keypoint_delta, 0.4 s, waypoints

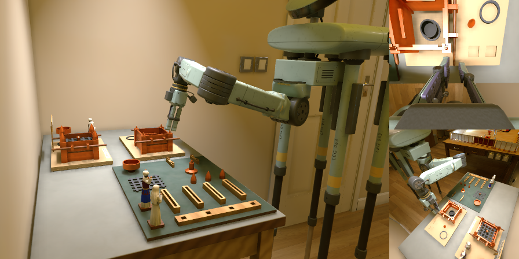R -90 297 1206, -22 97 -10, -40 0 92, 20. Base. Camera 383, 1 25 97, 100 -3 0

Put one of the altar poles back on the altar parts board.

R496533498500500501501500501
